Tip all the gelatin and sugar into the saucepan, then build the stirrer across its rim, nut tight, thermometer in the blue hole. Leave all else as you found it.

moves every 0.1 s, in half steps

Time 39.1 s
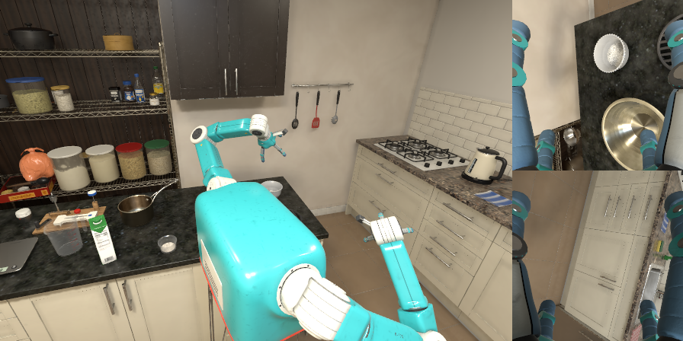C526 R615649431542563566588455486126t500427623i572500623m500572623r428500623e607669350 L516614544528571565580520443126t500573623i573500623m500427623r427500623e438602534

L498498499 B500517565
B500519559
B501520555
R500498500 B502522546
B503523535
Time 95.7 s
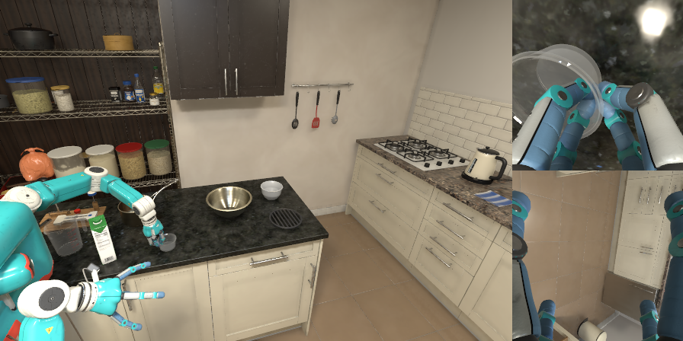C526 R430649367557563553582455465126t500427623i572500623m500572623r428500623e402669290 L393711485512599506468510406002t500507623i507500623m500492623r493500623e322643512

Lt497471476i470505476m494533471r538503457
L498498499t497471476i470505476m494533471r538503457
L498500499t497471476i470505476m494533471r538503457
L498502499t497471476i470505476m494533471r538503457
L498506499t497471476i470505476m494533471r538503457
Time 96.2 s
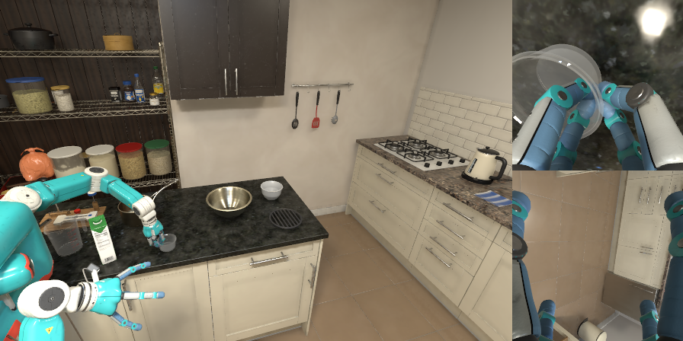C526 R430649367557563553582455465126t500427623i572500623m500572623r428500623e402669290 L393712485512599506468510406002t500507623i507500623m500492623r493500623e322643512

L498508499t497471476i470505476m494533471r538503457
L498508499t497471476i471505476m494533471r538503457
L500506500t497471476i471505476m494533471r538503456
L500506500t497471476i471505476m494533471r538503456
L498508499t497471476i471505476m493533471r538503456
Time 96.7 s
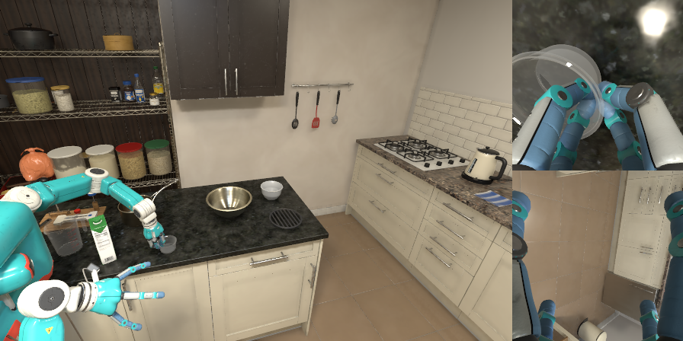C526 R430649367557563553582455465126t500427623i572500623m500572623r428500623e402669290 L393715485512599506468510406002t500507623i507500623m500492623r493500622e322645512

L498496499t497471476i471505476m493533471r538503456
Lt497471476i471505476m493533471r538503456
Lt497471476i471505476m493533471r538503456
Lt497471476i471505476m493533471r538503456
Lt497471476i471505476m493533471r538503456
